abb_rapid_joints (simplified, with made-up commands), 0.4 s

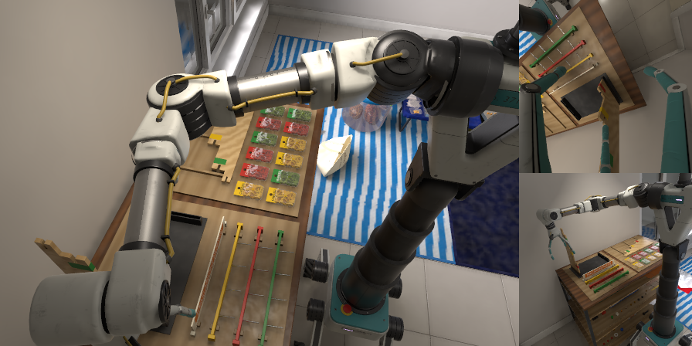R joints 57 73 -54 93 82 -104 77, 465 -567 312, -18 -2 -98, 50 -86 -7, 167, tips 0 -91 199, 78 45 200, -78 45 199. Torso joints 534. Base. Camera 604 -345 1020, -61 -10 -79, -21 98 4
MoveAbsJ [56.7,73.0,-54.2,93.3,82.3,-104.3,77.0], v10, fine, tool0;
g_MoveTo 167.4;
Set_thumb [0.0,-90.6,199.4];
Set_index [77.7,44.8,199.7];
Set_middle [-77.9,45.0,199.3];
Set_torso [534.1];
Set_base [0.0,0.0,0.0];

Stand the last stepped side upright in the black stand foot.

MoveAbsJ [57.0,72.6,-53.8,95.2,83.2,-105.3,79.3], v50, fine, tool0;
g_MoveTo 167.6;
Set_index [77.5,44.8,199.8];
Set_middle [-78.4,45.1,199.2];
Set_base [-0.2,0.1,0.0];
